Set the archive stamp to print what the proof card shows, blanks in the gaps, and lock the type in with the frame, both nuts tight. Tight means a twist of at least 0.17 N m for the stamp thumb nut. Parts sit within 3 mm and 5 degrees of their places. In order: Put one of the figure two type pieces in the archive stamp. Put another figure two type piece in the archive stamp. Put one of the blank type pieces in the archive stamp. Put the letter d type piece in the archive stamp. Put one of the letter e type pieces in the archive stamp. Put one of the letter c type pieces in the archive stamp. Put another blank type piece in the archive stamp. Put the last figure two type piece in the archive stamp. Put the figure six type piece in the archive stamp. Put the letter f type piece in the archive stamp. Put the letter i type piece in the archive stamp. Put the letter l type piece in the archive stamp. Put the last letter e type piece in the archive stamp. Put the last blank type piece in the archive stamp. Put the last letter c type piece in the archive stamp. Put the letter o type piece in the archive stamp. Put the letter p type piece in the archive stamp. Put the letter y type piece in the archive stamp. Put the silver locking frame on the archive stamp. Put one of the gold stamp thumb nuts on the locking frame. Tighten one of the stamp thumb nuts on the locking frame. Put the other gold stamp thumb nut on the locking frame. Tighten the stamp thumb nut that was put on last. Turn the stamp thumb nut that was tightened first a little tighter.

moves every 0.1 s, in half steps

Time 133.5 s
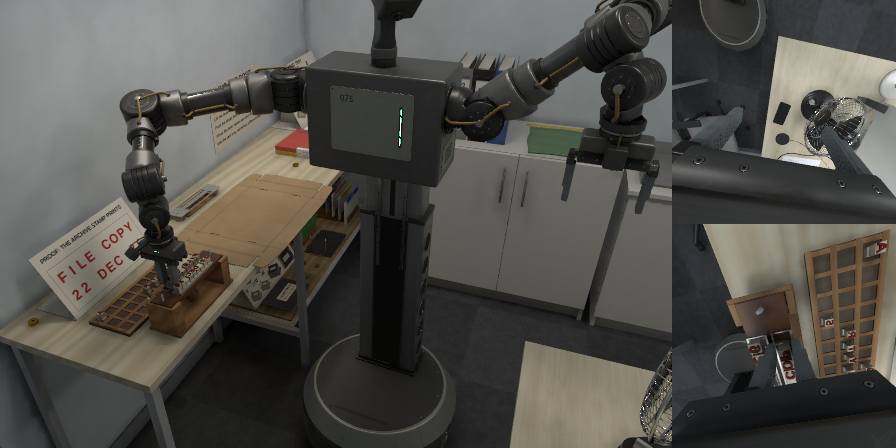C533 R389723530500600500407500537022e376626582 L618627459500600500591500459110e646553515

R500488500
R500470500
R493458515500500500503e494472519
R478456541
R463470568
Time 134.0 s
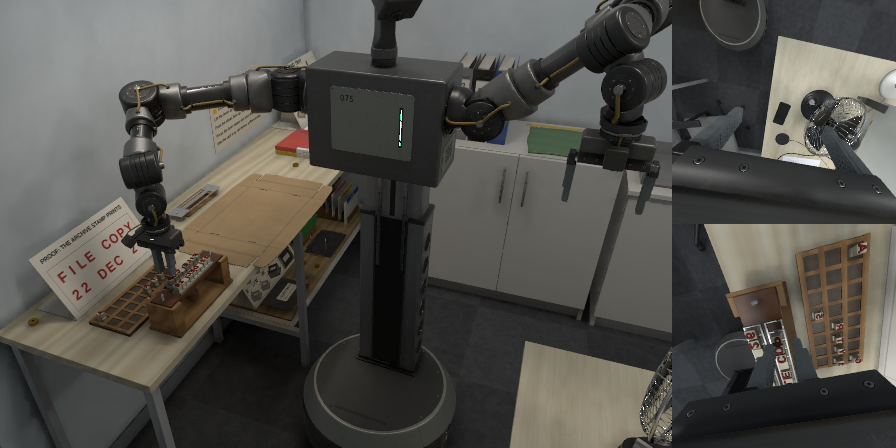C533 R387715535500600500407500537025e375622587 L618628459500600500591500459110e646553515

R452490587
R448512594
R448532594
R452546587
R456558582
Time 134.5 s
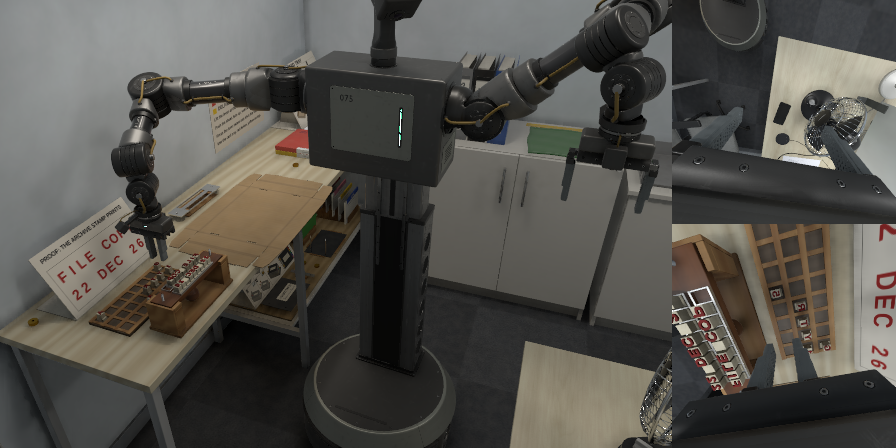C533 R374721557500600500407500536025e373623609 L618627459500600500591500459110e646553515

R463568568
R470574551
R481568532
R491552514
R499534504
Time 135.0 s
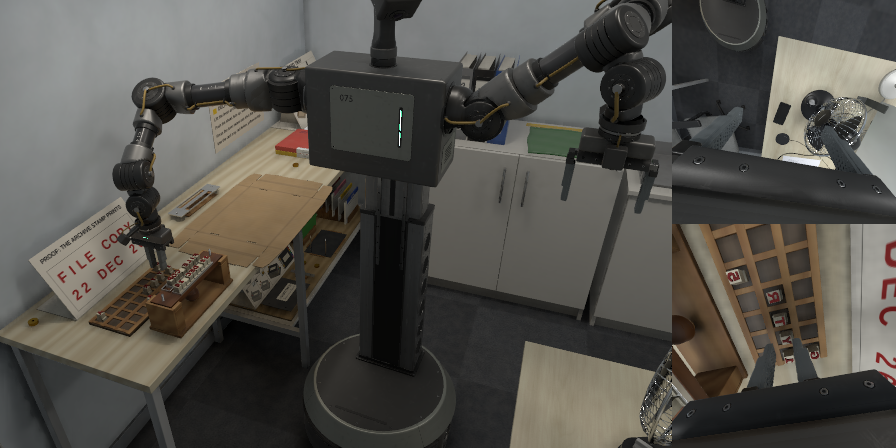C533 R369737567500600500407500537025e374628614 L618627459500600500591500459110e646553515

hold
hold
hold
hold
R496516499e499500489
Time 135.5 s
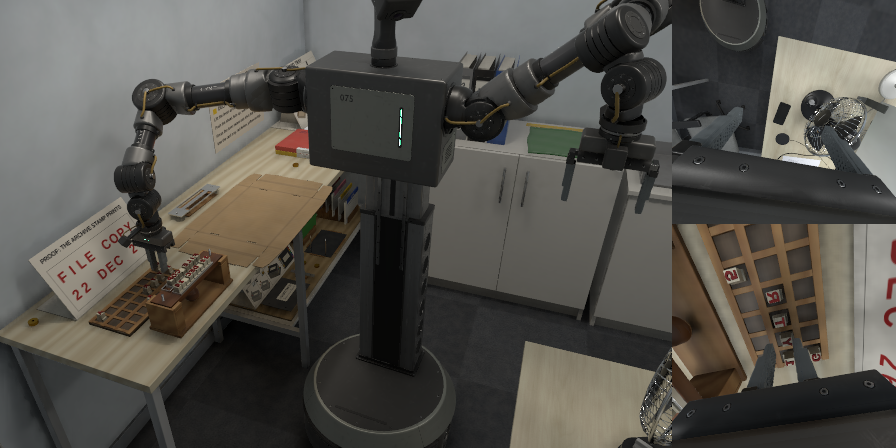C533 R369738567500600500407500537025e374629613 L618627459500600500591500459110e646553515

R494528498
R494532498
R498526499
R499518502
R500510500
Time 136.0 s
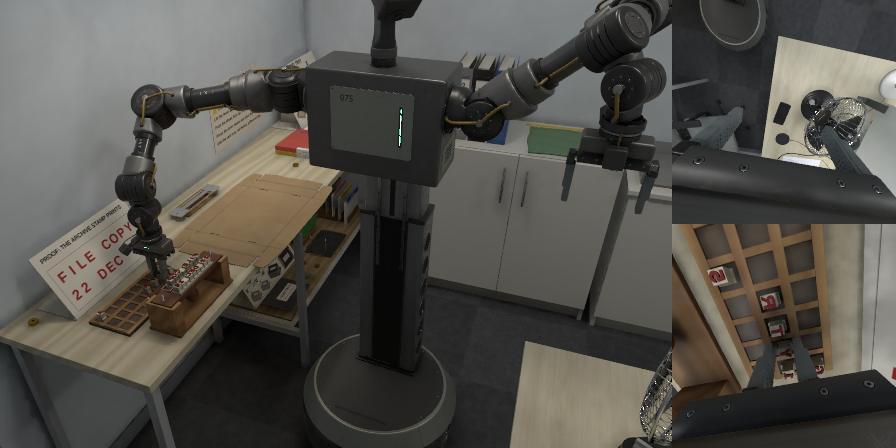C533 R368745567500600500407500537025e374631610 L618627459500600500591500459110e646553515

hold
hold
hold
R500500500500502500483
hold
R502500501500500500500
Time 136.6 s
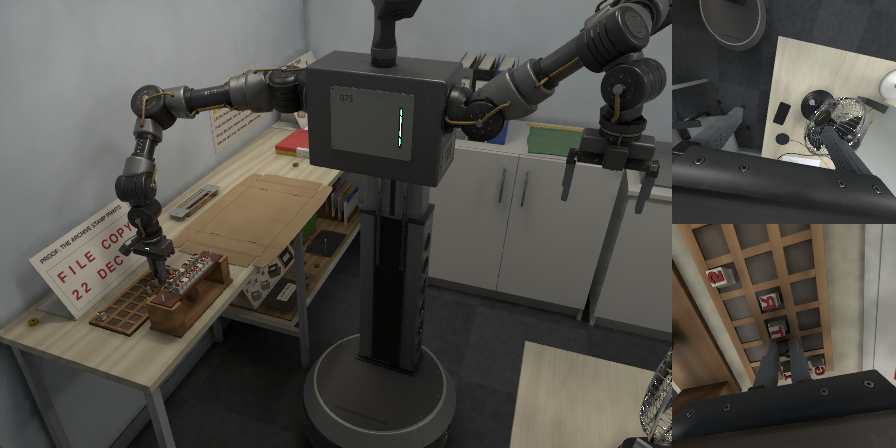C533 R368745567500600500407500537015e374631609 L618627459500600500591500459110e646553515

hold
R500488500
R499468502
R501442496
R505420491
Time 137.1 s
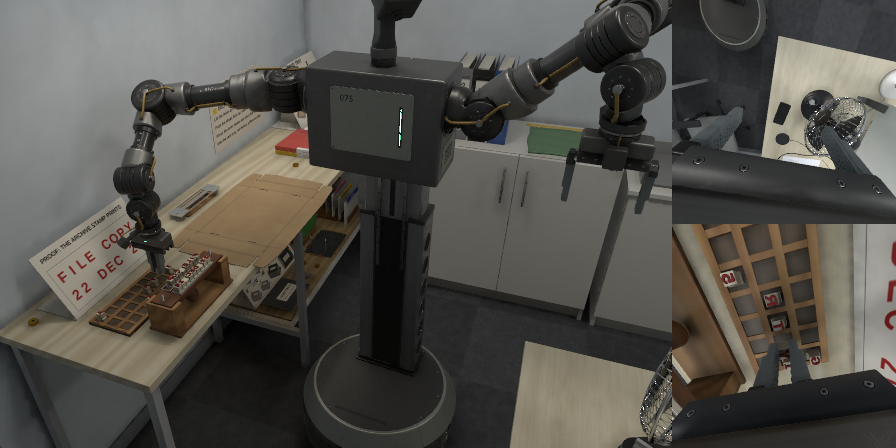C533 R368737566500600500407500537015e374629612 L618627459500600500591500459110e646553515

R513412475
R521414454
R530422436
R533430425
R538438418e495476427
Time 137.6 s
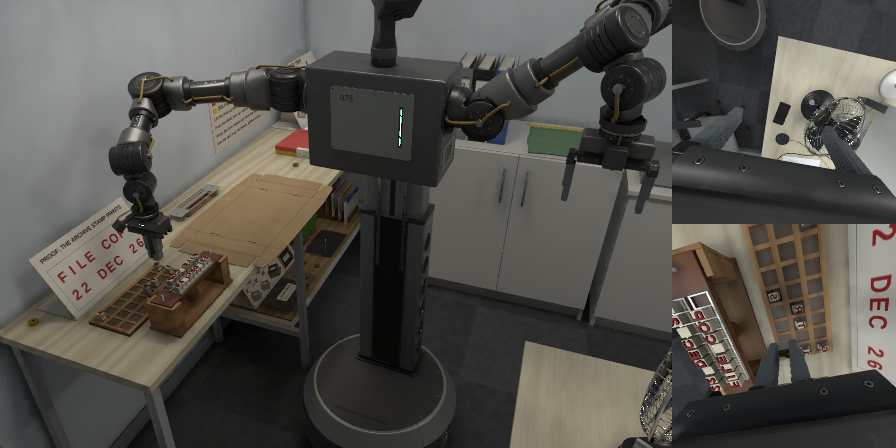C533 R375718553500600500407500537015e373623609 L618627459500600500591500459110e646553515

R542448413
R543464409
R544482405
R542502411
R538524424500498500500
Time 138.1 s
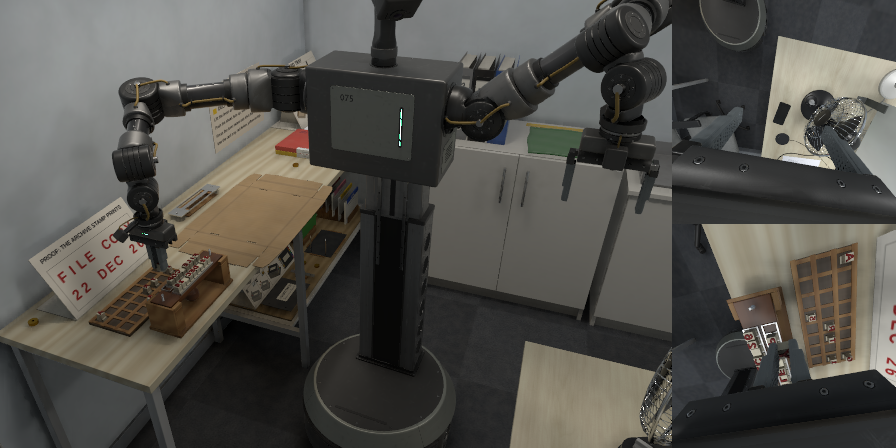C533 R385712531500600500407500537015e374620587 L618627459500600500591500459110e646553515

R526538452
R513542479
R503532497
hold
hold
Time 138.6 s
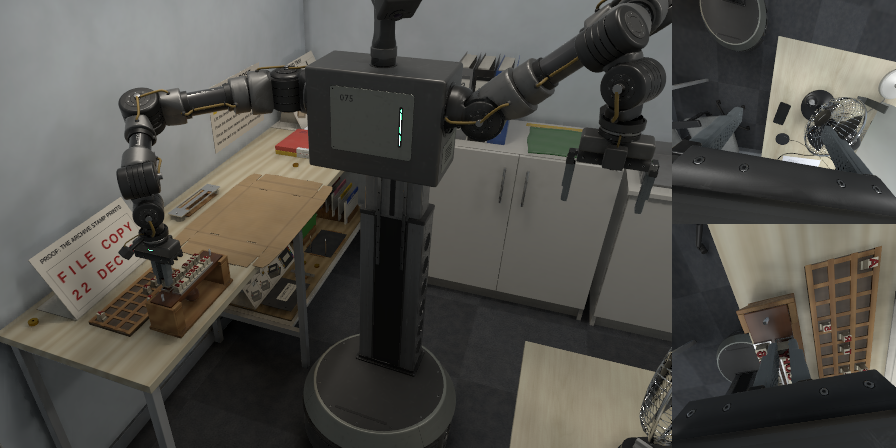C533 R388719526500600500407500536015e376624579 L618627459500600500591500459110e646553515

hold
R500500500
hold
R499506502
R499510502
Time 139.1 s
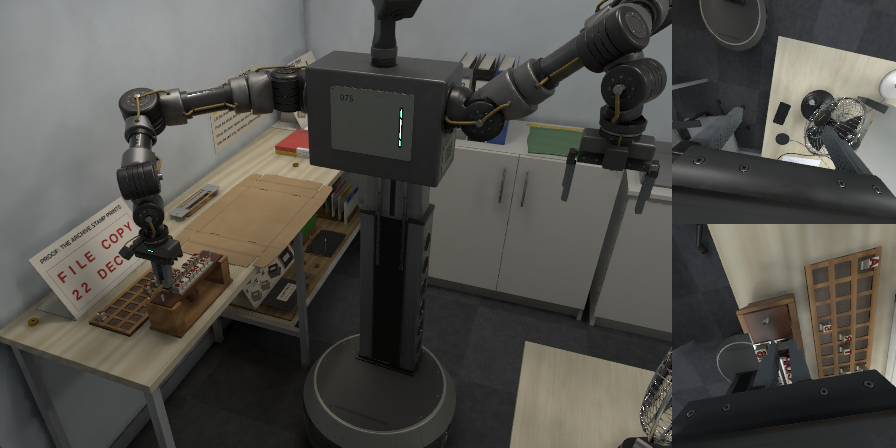C533 R388720526500600500407500536015e376624580 L618627459500600500591500459110e646553515

R499512502
R500510500
R501510498
R501512498
R500508500
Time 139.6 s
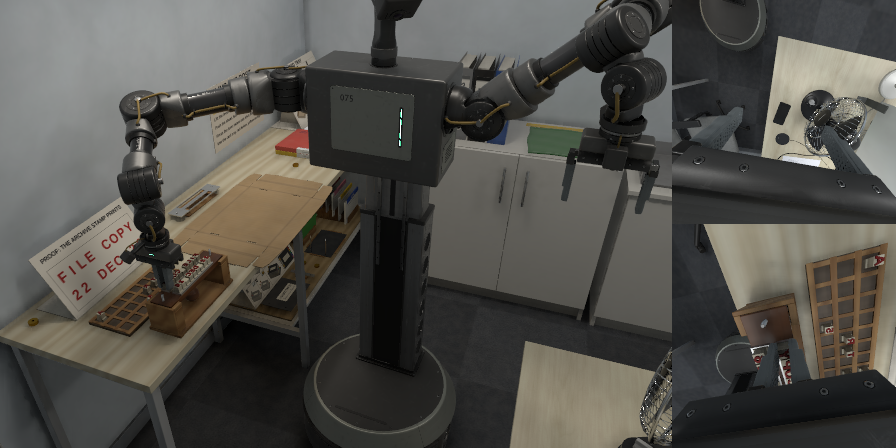C533 R388723526500600500407500536015e377626579 L618627459500600500591500459110e646553515

hold
hold
R500500500500500500515
R500500500500500500507
hold
hold
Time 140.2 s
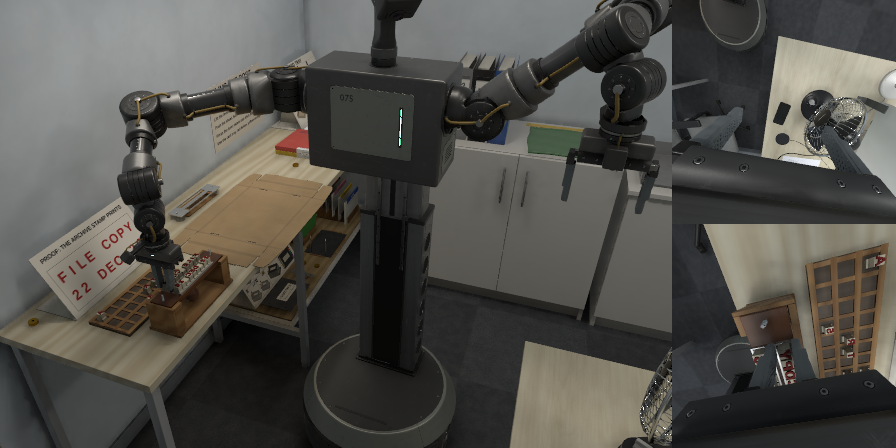C533 R388723526500600500407500536022e377626579 L618627459500600500591500459110e646553515

R500490500
R500470500
R498454518500500500540
R494450549500500500540e486468550
R490462581500500500540
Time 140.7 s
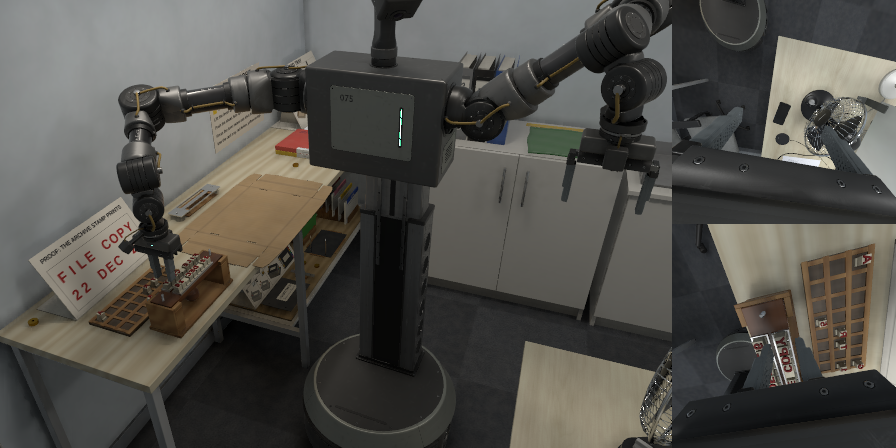C533 R387716530500600500407500536039e375622584 L618627459500600500591500459110e646553515

R487480603500502500535
R486496613
R485502615
R485504615
R487504616
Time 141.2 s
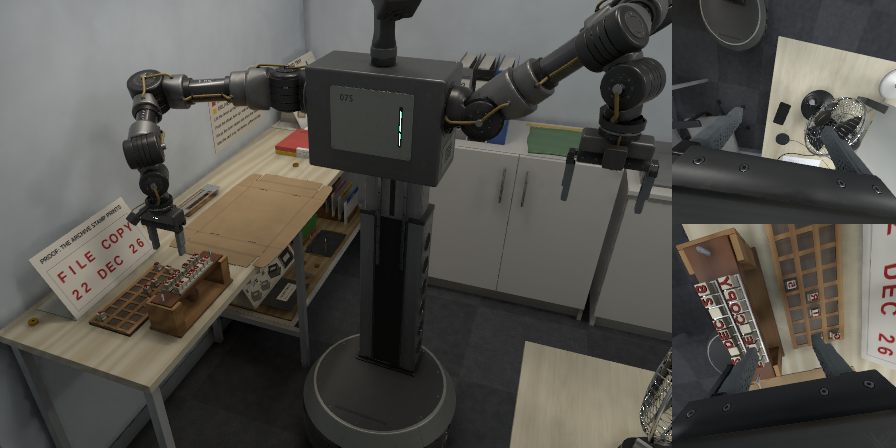C533 R384714557500600500407500537074e373621612 L618627459500600500591500459110e646553515

R487504616
R485504615
R485506615
R486508618
R487508616500502500500e550502609
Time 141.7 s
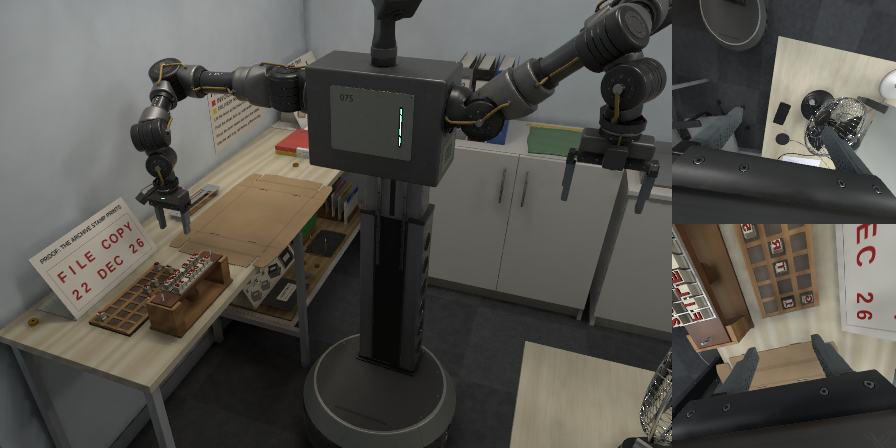C533 R380715586500600500407500537074e380620641 L618627459500600500591500459110e646553515

R485508615e555500607
R486508613e560504598
R485508615
R487510616
R485510615
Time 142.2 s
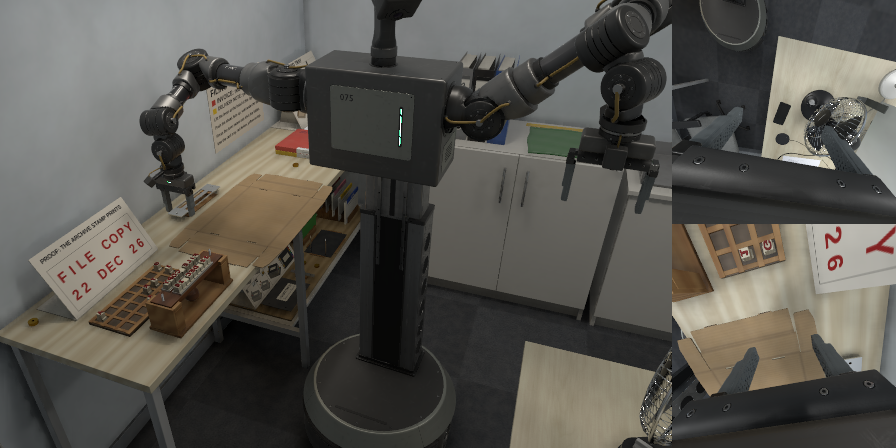C533 R377717615500600500407500538074e395620666 L618627459500600500591500459110e646553515

R485508615e566494568
R484508617e564496561
R487508616500502500500e558494553
R487508616e553492543
R485508615e547492537
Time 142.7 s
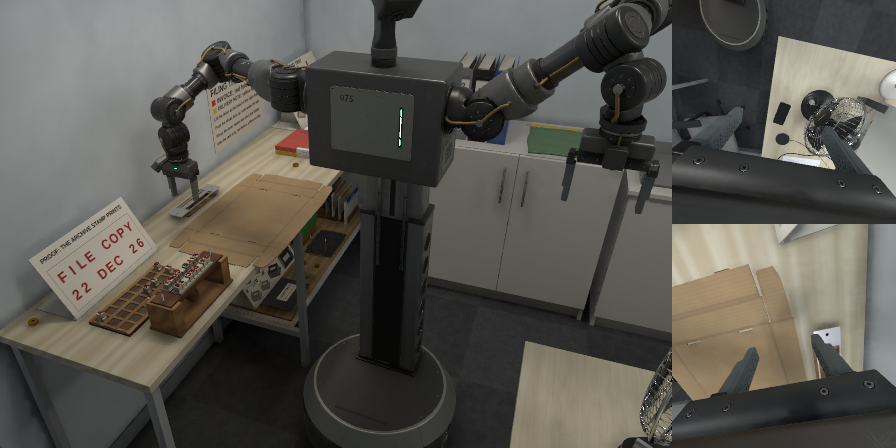C533 R373719644500600499408500538074e411618680 L618627459500600500591500459110e646553515

R485508615e541494528
R485510615
R485512615
R486516611
R488520601
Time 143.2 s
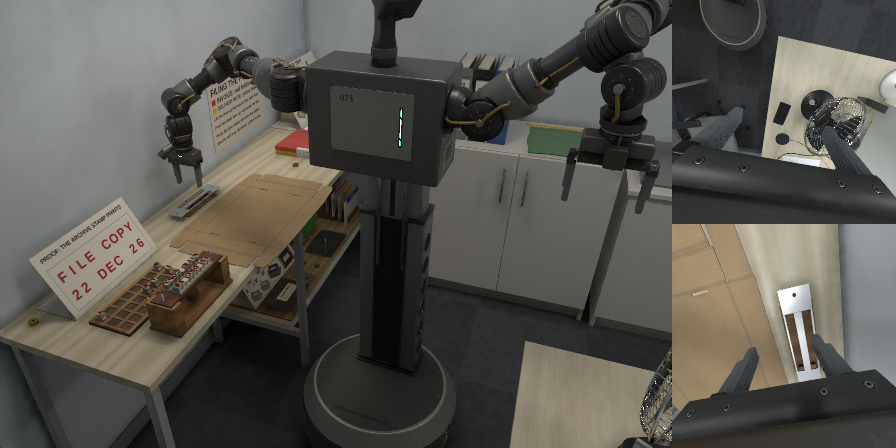C533 R370722672500600499408501538074e418617685 L618627459500600500591500459110e646553515

R490522581e503518503
R493524553e497522501
R496520526
R499512510
hold
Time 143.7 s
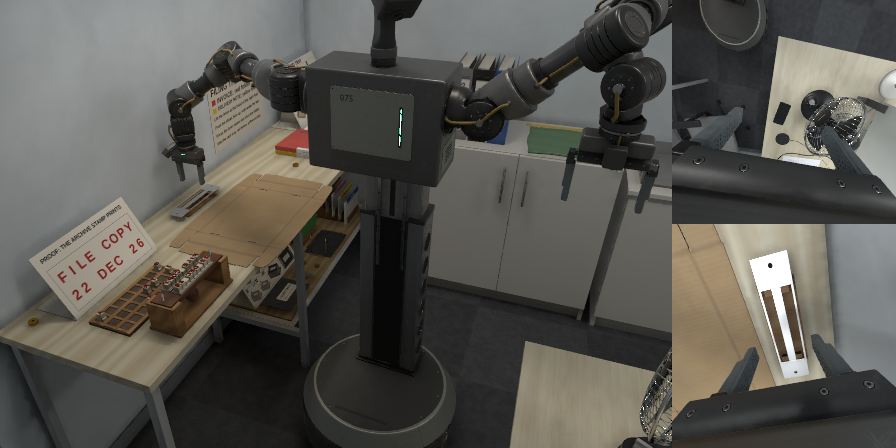C533 R368727685500600499408500538074e417620685 L618627459500600500591500459110e646553515

hold
hold
hold
R498520499
R496544501
R496570501
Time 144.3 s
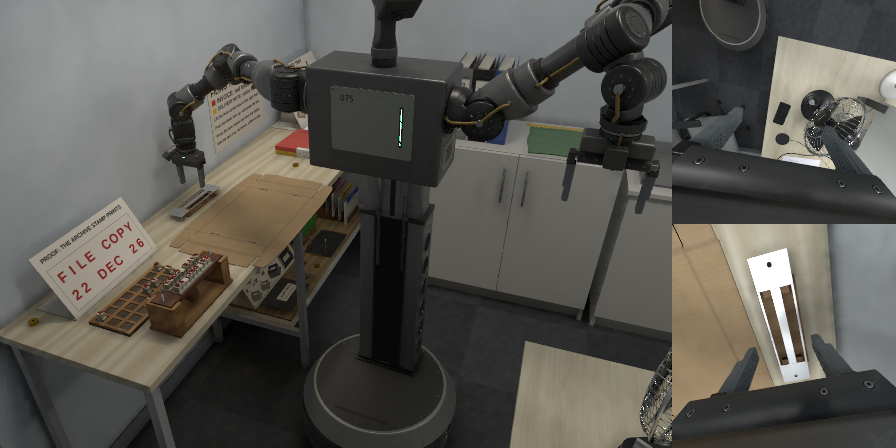C533 R368731685500600500408500538074e416623684 L618627459500600500591500459110e646553515

R496580501
R498570499
R500548500e493544489
R502524501
R502508501
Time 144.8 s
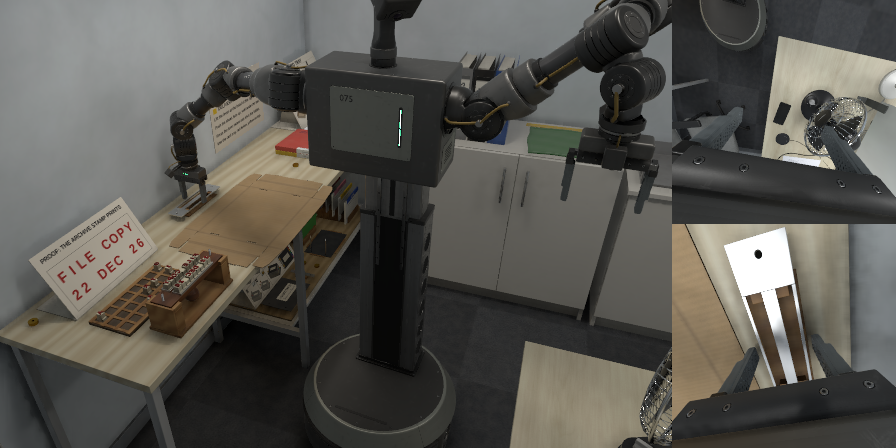C533 R367746685500600500408500539074e413635680 L618627459500600500591500459110e646553515

hold
R500500500
R500502500500500500474
hold
R500500500
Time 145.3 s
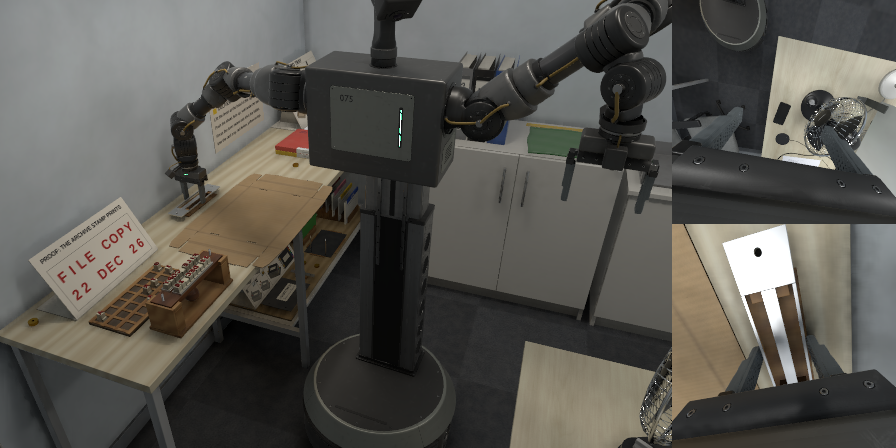C533 R367746685500600500408500538060e413635680 L618627459500600500591500459110e646553515

hold
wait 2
R501488498
R501468496
R504446482
R509428459
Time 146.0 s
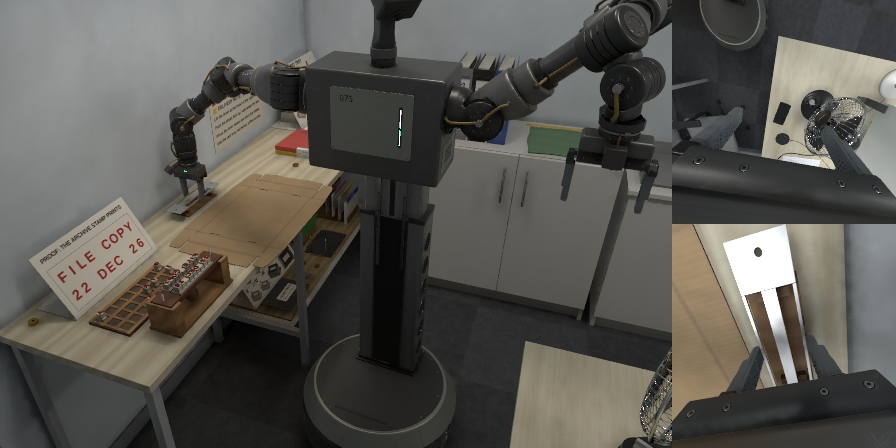C533 R368741683500600500408500538059e414630682 L618627459500600500591500459110e646553515

R516426434
R521438412e513464513
R523458398e504486506
R524472390
R523482385
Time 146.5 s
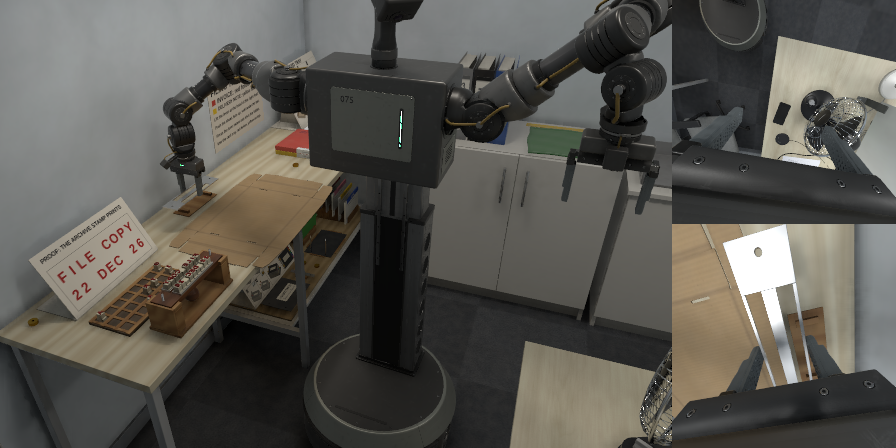C533 R372727662500600500408500539059e417622684 L618628459500600500591500459110e646554515

R523484385
R526486384500498500500e463506473
R525486386e458514467
R526486384e447512455
R525488386e441506449
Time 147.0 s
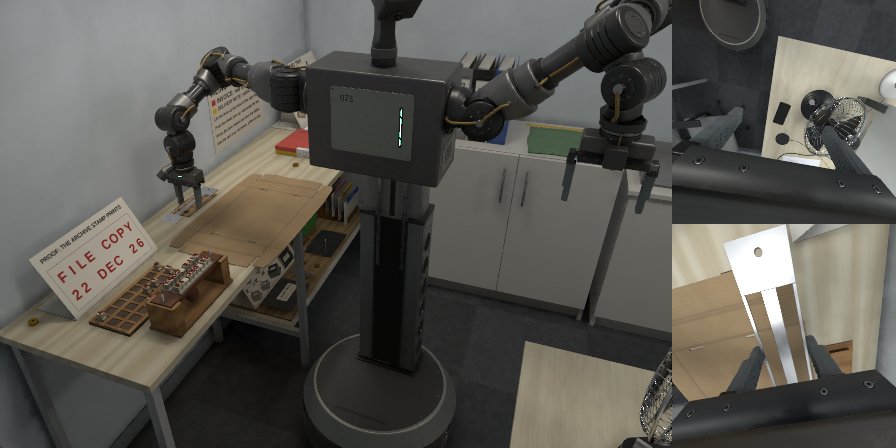C533 R378724634499600501407499538059e407623677 L618627459500600500591500459110e646553515

R523488385e436506439
R524488388e434504432
R526486384e430500420
R525486386e428496405
R525486386e431494397
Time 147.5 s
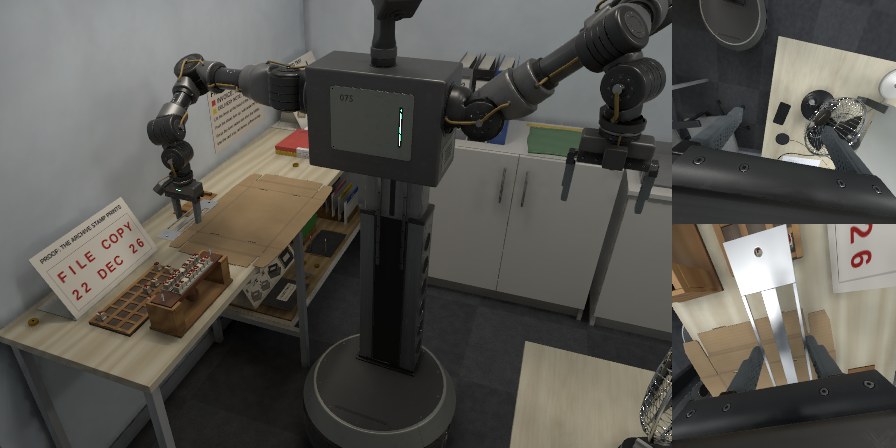C533 R384721605499600500407499538059e390623658 L618627459500600500591500459110e646553515

R525486386
R525486386498498499500
R525484386
R525486386
R526486384
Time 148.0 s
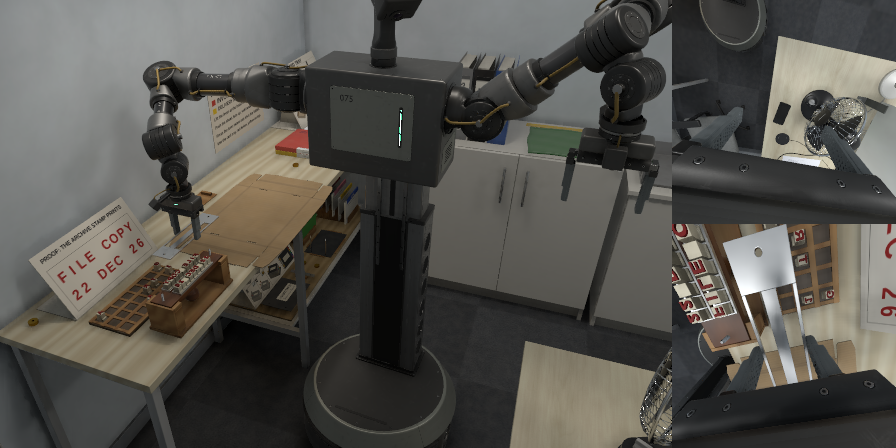C533 R390717577500600500407500537059e376621629 L618627459500600500591500459110e646553515

R526486384e476482363
R525488386500498500500
R524492390
R523500400
R518508420
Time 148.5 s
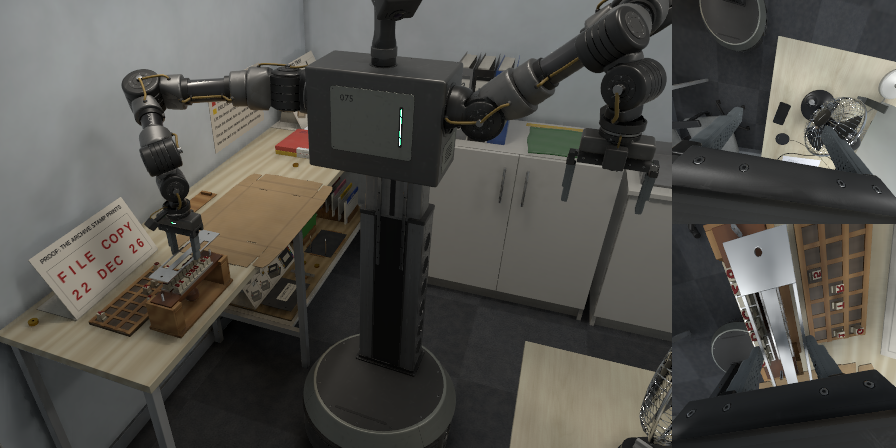C533 R397716549500600500407500536059e373618597 L618627459500600500591500459110e646553515

R511516447
R507516473
R502510488
hold
hold
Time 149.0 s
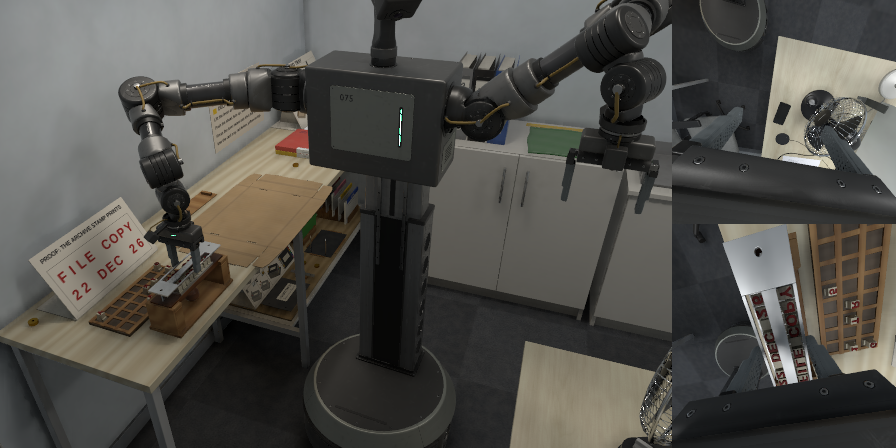C533 R398719541500600500407500536059e374619588 L618627459500600500591500459110e646553515

hold
hold
R500506500
R498510499
R498512499
R500508500
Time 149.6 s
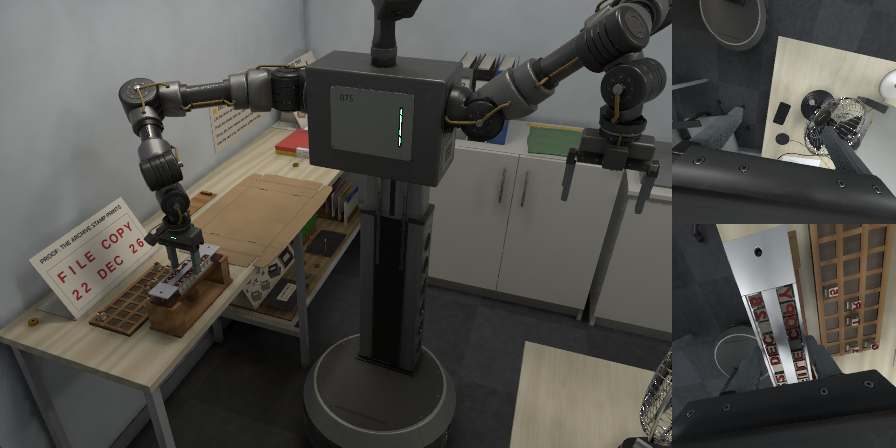C533 R398720541500600500407500536059e374620588 L618627459500600500591500459110e646553515

R500506500
R500504500
R500504500
hold
hold
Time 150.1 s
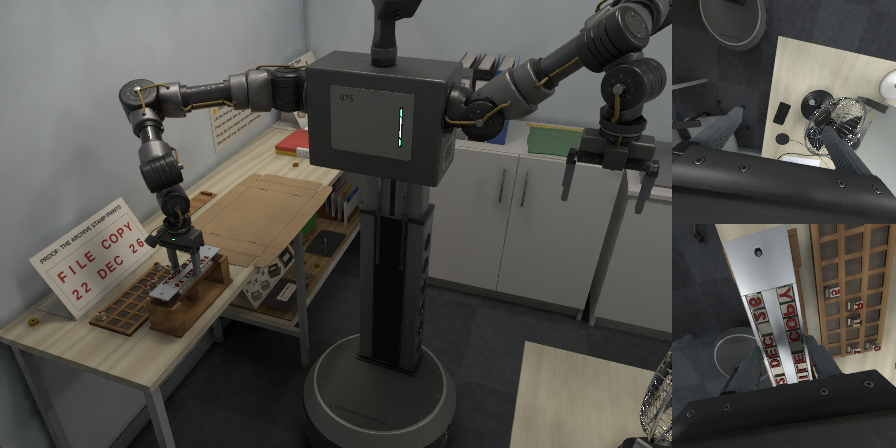C533 R398722541500600500407500536059e374621588 L618627459500600500591500459110e646553515

hold
R500502500
R500506500
R500510500
R500512500
R500510500
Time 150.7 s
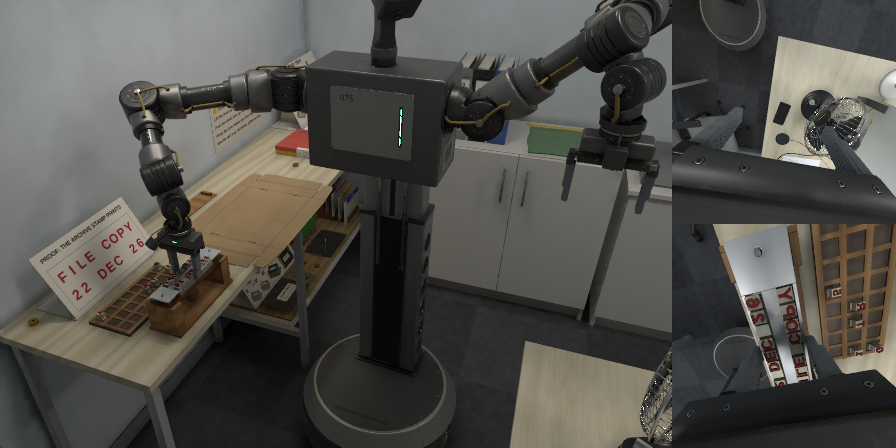C533 R398724541500600500407500536059e375622587 L618627459500600500591500459110e646553515

R502506501
R502502501
hold
R500502500
hold
hold
R500500500
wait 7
R500500500500500500514
R500500500500500500513
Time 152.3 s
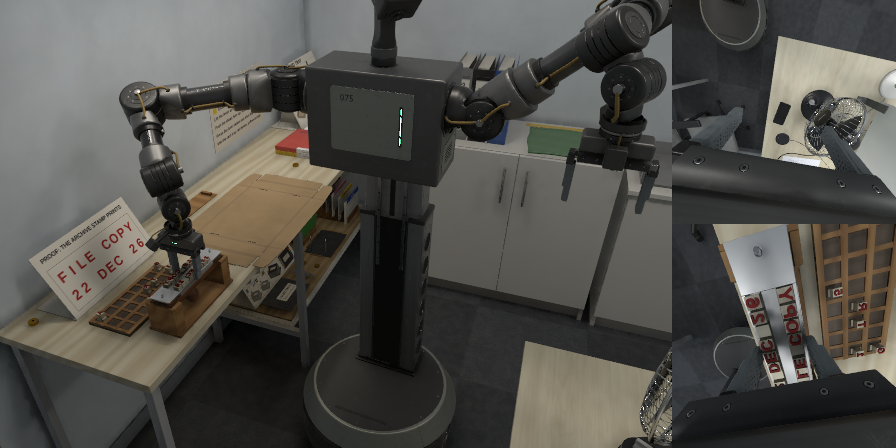C533 R398724541500600500407500536059e375623587 L618627459500600500591500459110e646553515

hold
hold
R500496500
R500482500
R497466503
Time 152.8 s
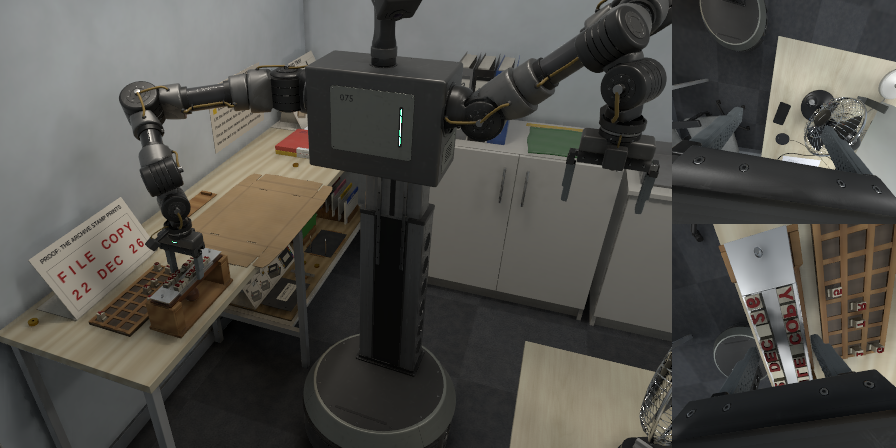C533 R398723541500600500407500536072e375622588 L618627459500600500591500459110e646553515

R484450510
R468444521
R447458533
R434478541
R439492537
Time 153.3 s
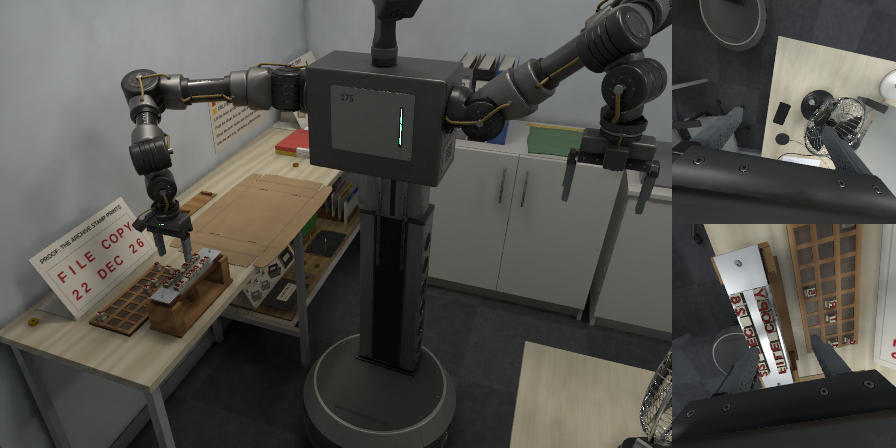C533 R389713547500600500407500536072e373617599 L618627459500600500591500459110e646553515

R456496525
R479498514
hold
R500500500
hold
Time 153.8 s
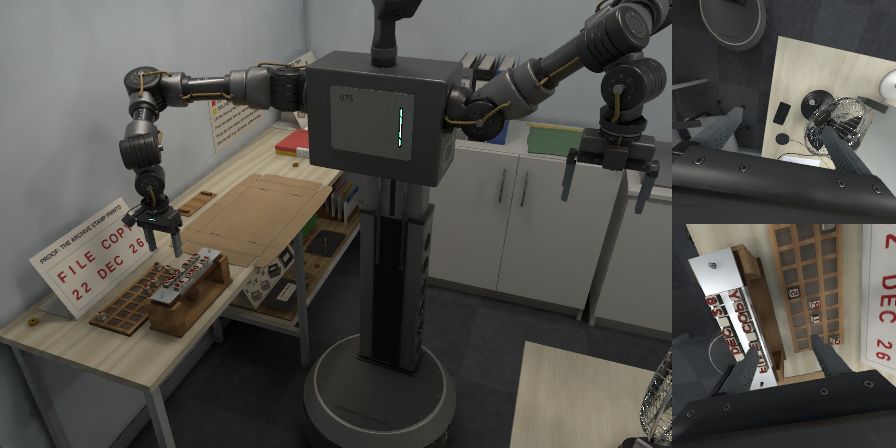C533 R383712550500600500407500536072e373617604 L618627459500600500591500459110e646553515

hold
B503500499
B510500498
B521500497
B532500495
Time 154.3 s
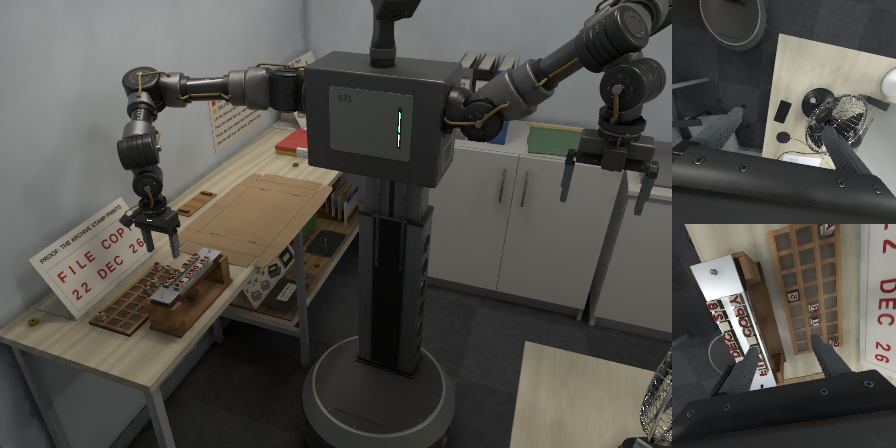C533 R381712548500600499407500537072e371617601 L616627456500600499591500459110e644553511

B541500493
B548500491
B555499490
B561499488
B565499489
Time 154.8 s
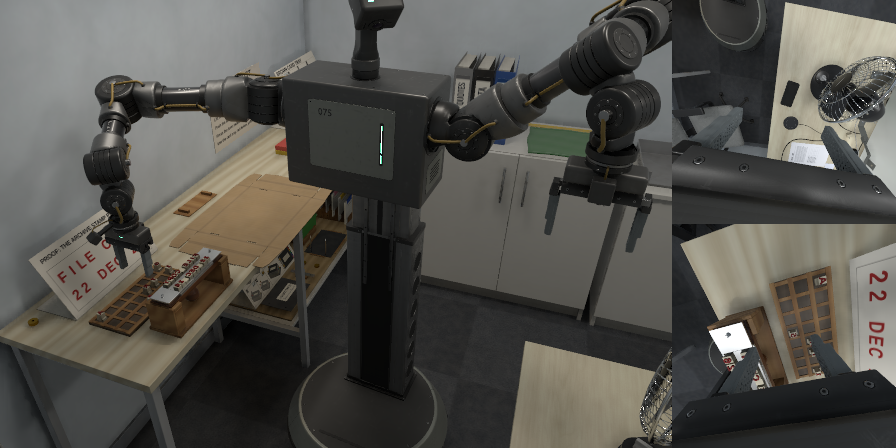C533 R368712528500600500408500540072e360617582 L599627427500600500589500455110e629553482

B567499490
B567499489
B565499489
B563500490
B559500491
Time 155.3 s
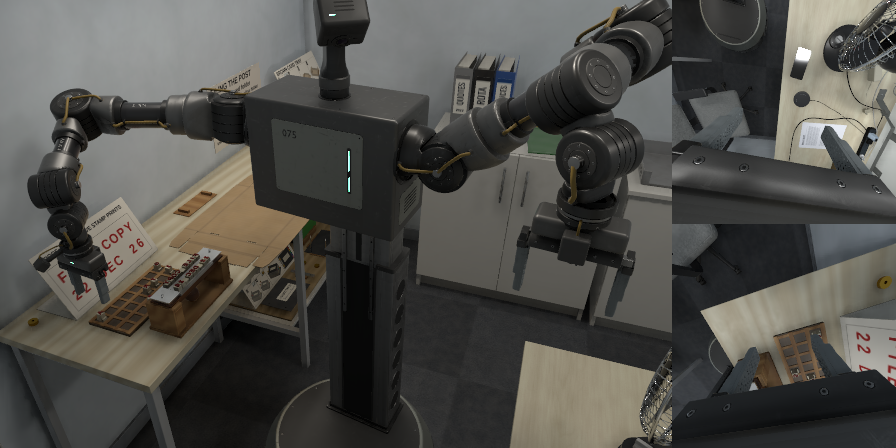C533 R349712502500600500410500544072e344617556 L576627392500600500588500452110e609553445

B552500490
B543500491
B535500494
B526500495
B515500497
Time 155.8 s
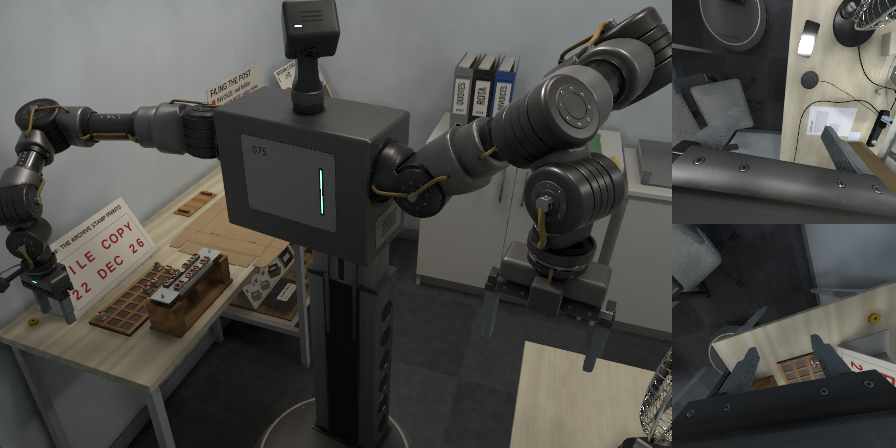C533 R337713486500600500411500546072e334617541 L561628370500600500586500449110e596553423

hold
hold
R489506515503496499468 B500500500
R470516526505490497500
R448530542512482496500
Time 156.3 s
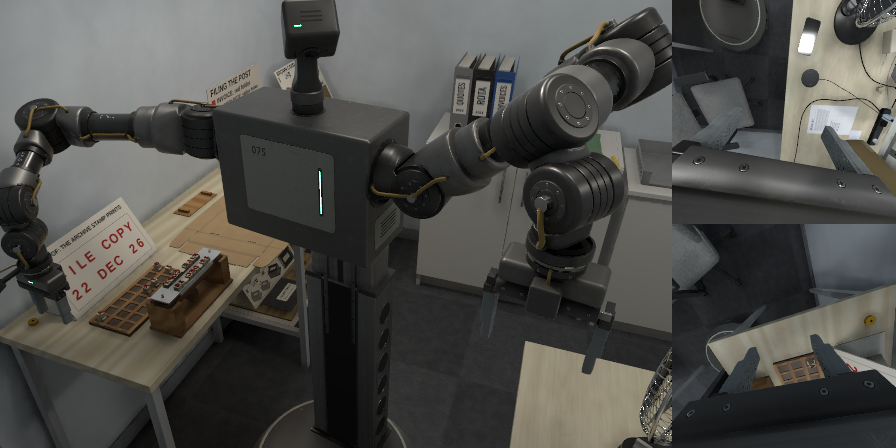C533 R335714488501600502410500544066e333618541 L561627370500600500586500449110e595553422

R434538554517474493500
R423542567523468493500
R422544571525464494500
R420542570527462494500
R417544572528460497500e497516438
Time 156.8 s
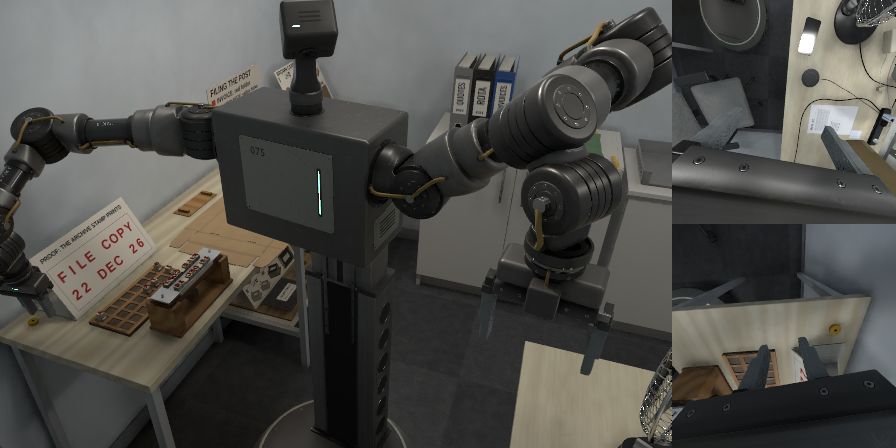C533 R316724504504598521402500518040e333622535 L561627369500600500586500449110e595553422

R415546571530460499500e501526435
R415546567527462501500e505538441
R424550563523468501500e508554452
R434548554518474504500e508560463
R455544535511484504500e511552472
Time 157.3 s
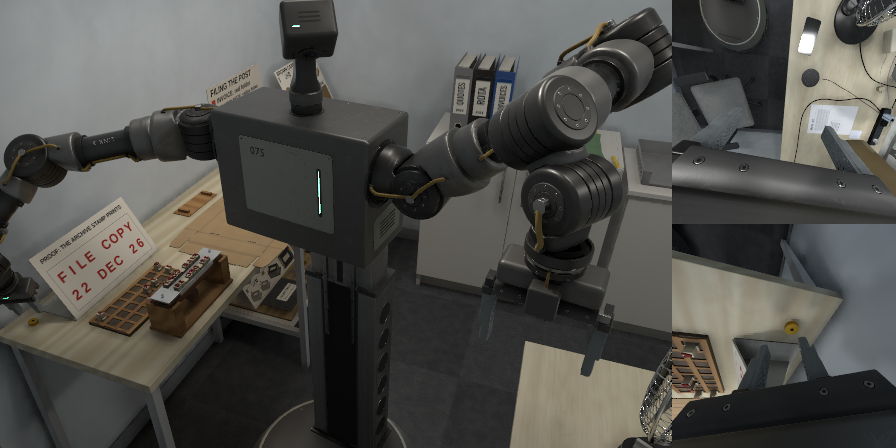C533 R297736520496591541401501489040e334632522 L560627369500600500586500449110e595553422

R475534519e509542484
R489520507e506520494
Re502512501
R500502500
hold
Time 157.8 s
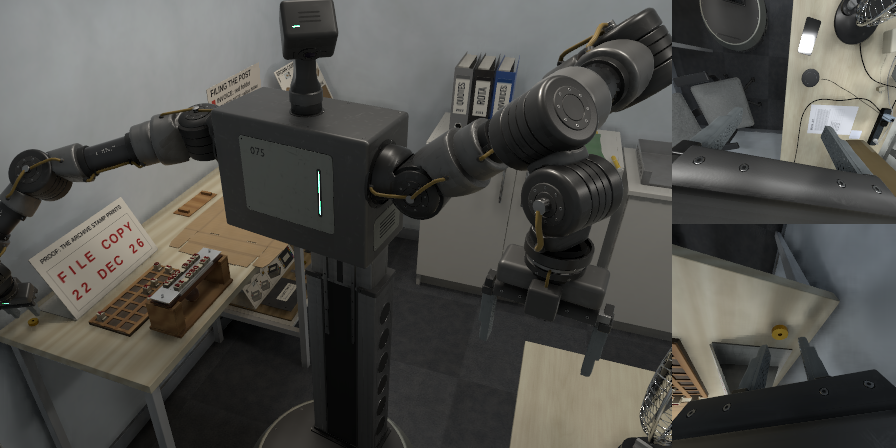C533 R294741523494590543401500486040e335638520 L560627369500600500586500449110e595553422

hold
hold
R504516506
R508530509
R506538508
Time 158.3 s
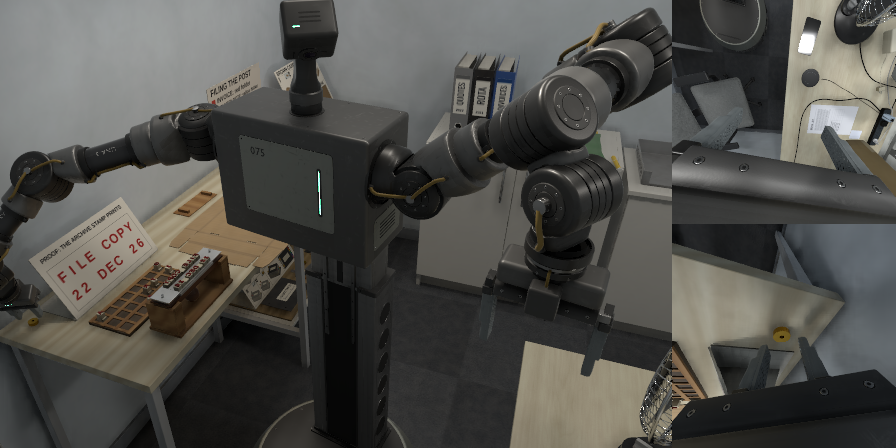C533 R294744524494590543401500486040e336640520 L561627369500600500586500449110e595553422

R503532503
R502520501
R501508498
hold
R500500500
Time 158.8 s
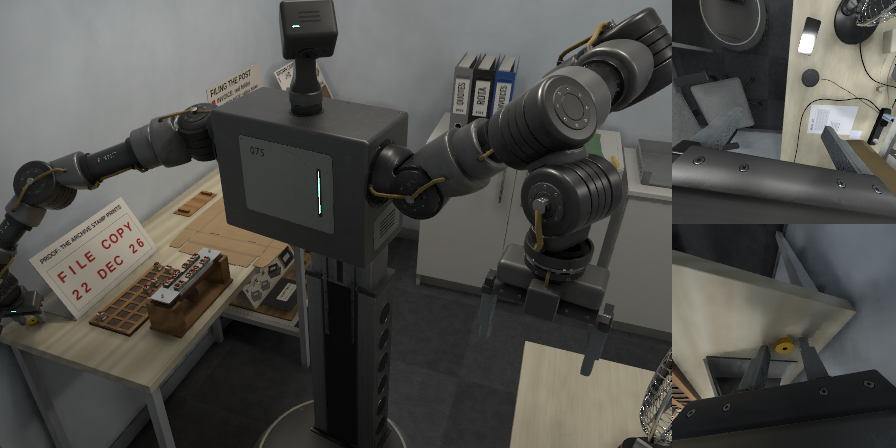C533 R295748524494590543401500486040e337644518 L560627369500600500586500449110e595553422

hold
R499500502500500500472
hold
hold
hold
hold
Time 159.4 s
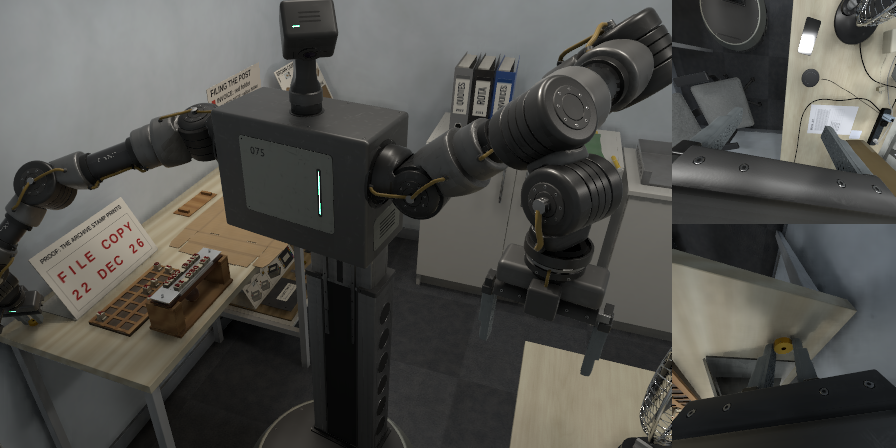C533 R295748524494590543401500486024e337644518 L560627369500600500586500449110e595553422

hold
R503488497
R509470490
R523450474500496500500
R543438453500490500500
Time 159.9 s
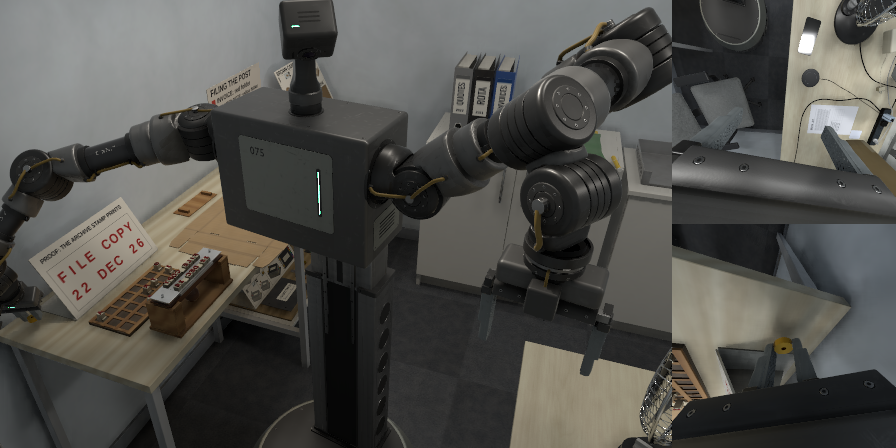C533 R298742521492590542401499484024e335639521 L560627369500600500586500449110e595553422

R557436437501486498500
R566438427501482498500e492450491
R571444420503480499500
R572446416502478501500
R574450417500478500500e502464454
